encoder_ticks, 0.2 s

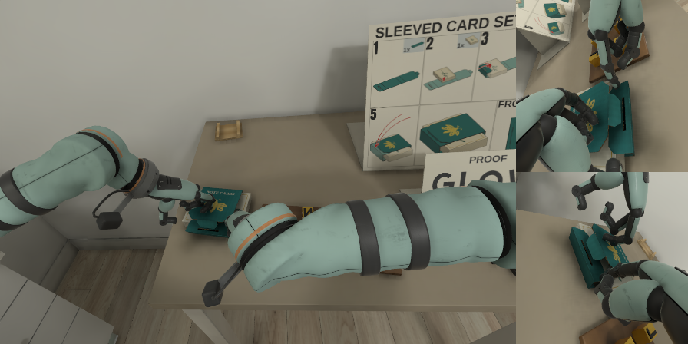R joints 105 18 -82 107 70 -82 101, 411 178 28, 4 5 -100, 72 69 6, 0, tips 28 66 80, 25 91 103, 5 34 54. L joints 16 81 6 129 110 -81 20, 427 299 43, -6 6 -100, -70 71 9, 28, tips 13 -11 90, 13 -67 91, 5 -37 62. Torso joints 132. Base. Head 22 30. Camera 223 35 440, 63 32 -70, 36 -93 -10
3247,2249,1118,3262,2845,1117,3194,0,28,66,80,25,91,103,5,34,54,2230,2966,2118,3514,3302,1128,2273,28,13,-11,90,13,-67,91,5,-37,62,132,0,0,2048,2296,2387

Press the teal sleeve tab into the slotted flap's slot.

3247,2247,1117,3255,2850,1118,3189,0,28,65,80,23,90,103,5,33,54,2230,2966,2117,3513,3302,1128,2273,28,12,-11,90,13,-68,92,5,-37,62,132,0,0,2048,2296,2387
